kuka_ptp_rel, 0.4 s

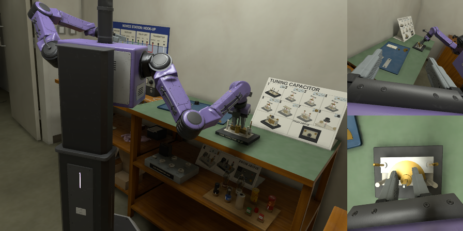R joints -46 30 -112 121 30 103 -40, 260 -615 70, 40 -14 -91, -32 -95 0, 31. L joints 144 42 28 89 56 -82 102, 531 133 393, -3 -98 -19, -100 3 0, 94. Torso joints 756. Base. Camera -1029 -519 511, 93 17 -32, 21 -97 9

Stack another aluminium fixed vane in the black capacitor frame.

R: PTP_REL {A1 -1.61, A2 2.19, A3 3.35, A4 0.95, A5 1.59, A6 2.88, A7 0.40}
L: PTP_REL {A1 0.08, A2 0.05, A3 -0.02, A4 0.03, A5 -0.01, A6 -0.02, A7 0.05}
